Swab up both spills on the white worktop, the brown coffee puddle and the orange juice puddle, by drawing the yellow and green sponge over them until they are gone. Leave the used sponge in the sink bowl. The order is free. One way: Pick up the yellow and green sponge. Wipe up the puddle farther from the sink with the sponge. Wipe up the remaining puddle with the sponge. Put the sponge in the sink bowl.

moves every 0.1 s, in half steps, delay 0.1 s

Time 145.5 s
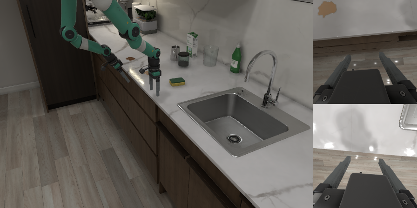C531 R490689598500600500544500410080e462584565 L443688646543588521544500410080e371598612

hold
R500504500503500499500 L506498500
R501508503507500494500 L515494500501502498500
R502514501513500488500 L536488497503506497500
R499514497523500481500 L556480494506510496500
R491504490529500475500 L576472487507514494500
R482488480533500470500 L591466482507514492500
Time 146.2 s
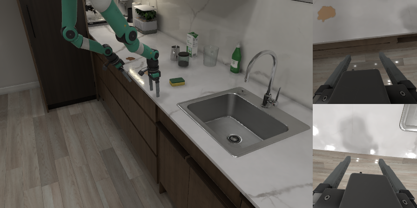C531 R491690598505600506544503410080e457589560 L447686646545587521541501409080e373599613

R466474461532500472500 L596462473506516490500
R447466438527500476500 L599460468506514490500
R429470418519500484500 L594458462505514487500
R417480405 L592456457505514487500
R413492399 L588454451505514487500
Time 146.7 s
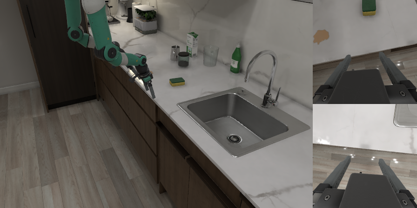C531 R483686590522594525545513412080e434600533 L466679641552583520532503405080e380600618

R412498397 L586452445505512487500
R410500396 L582452440503512488500
R410500396 L579452436503512488500
R410500396 L575450435501510486500
R410500396 L570448431501510486500
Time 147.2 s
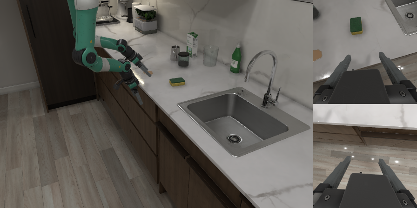C531 R465685569523593527545514412080e416597513 L483670630561577518524503403080e388600620

R410500396 L565448427501510486500
R410500396 L562446423499510487500
R411500399 L556448423499510487500
R412500401 L549450425499508487500
R424500414 L540458436498508489500
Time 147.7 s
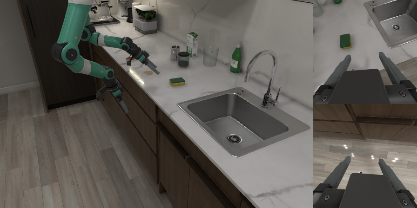C531 R447685548524593527545514412080e403587497 L496659615569571514518502402080e396600618

R441500432 L528468451497506490500
R463500458 L517480472
R481500477 L508490486
hold
hold
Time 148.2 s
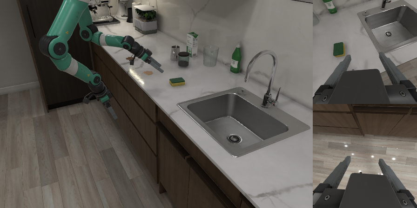C531 R436685535524593527545514412080e396579490 L502653606573567510514500401080e399599616

hold
hold
B503503500
B511510500
B522520500
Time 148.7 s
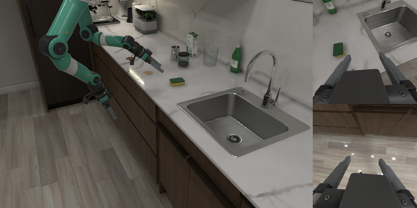C531 R436685535523593527545514412080e397579490 L502653606574567510514500401080e399599617

B533529500
B541536500
B546541500
B548544501
B548543501
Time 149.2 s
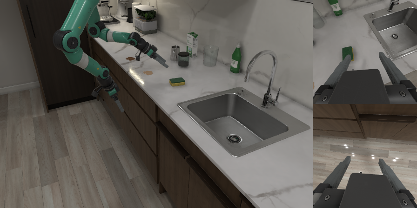C531 R444685555523593527545514412080e405579510 L511653626574567510514500401080e408599637

B544540500
B538533500
B528525500
B518515500
hold
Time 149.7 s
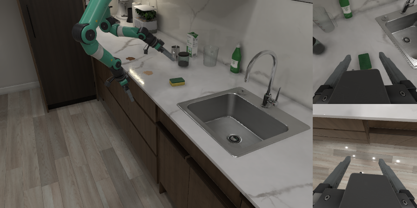C531 R455685582523593527545514412080e416579536 L521653653574567510514500401080e418599663

hold
hold
hold
hold
hold
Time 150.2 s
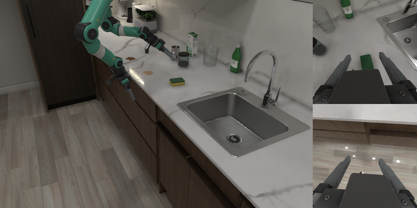C531 R456685583523593527545514412080e417579538 L522653654574567510514500401080e419599665

R500504500 L500504500
R500516500e500516500 L500516500e500516500
R500532500e500532500 L500532500e500532500
R500550500e500550500 L500550500e500548500
R500562500e503560503 L500562500e502554501
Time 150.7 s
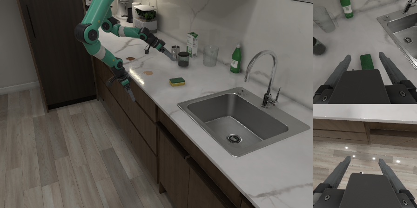C531 R456687583523593527545514412080e417581538 L522655655573567510514500401080e419601665

R500566500e503562503 L500566500e503556499
R500562500e501560503 L500562500e502556501
R500560500e501558503 L500560500e500556500
R500556500e500556500 L500556500e500556500
R500556500e500556500 L500556500e500556500
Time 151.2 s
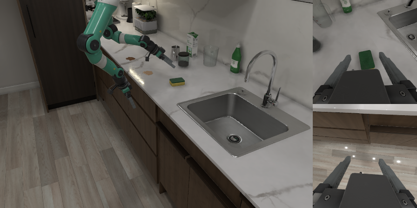C531 R456700583523593527545514412080e417593539 L522667655574567510514500401080e420612665

R500554500e500556500 L500554500e500556500
R500554500e500556500 L500554500e500556500
R500554500e500556500 L500554500e500556500
R500554500e500556500 L500554500e500556500
R500548500e497552497 L500548500e497556501
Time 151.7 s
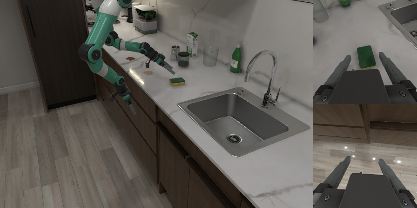C531 R456711583523593527545514412080e417604539 L522679655574567510514500401080e420624665

R500536500e496542494 L500536500e497550501
hold
hold
hold
hold
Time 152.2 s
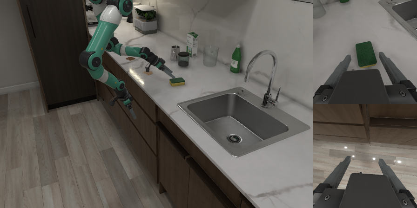C531 R456717583523593527545514412080e417611538 L522685655574567510514500401080e419632665

L506508500499496504500
L513516501499490508500
L525530501499484514500
L533542502496480520500
L537552504496482522500
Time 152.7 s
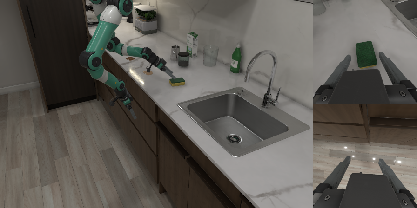C531 R456718583523593527545514412080e417611538 L524687655571570513518500402080e423631664

L535556505495486519500
L528552506496492516500
L519542505497496512500
L511526504
hold
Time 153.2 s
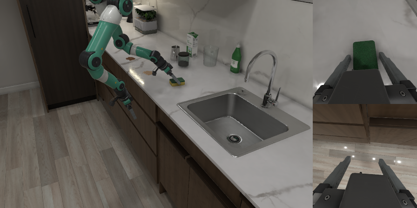C531 R456718583524593527545514412080e417611538 L530697656560578517527500404080e439626660

hold
hold
hold
L500500500500500500473
hold
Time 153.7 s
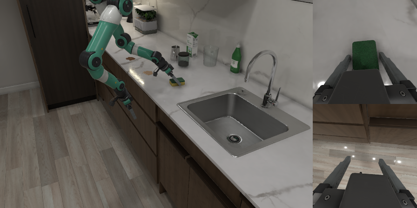C531 R456718583523593527545514412080e417611538 L531699656559579517527500404080e441625659

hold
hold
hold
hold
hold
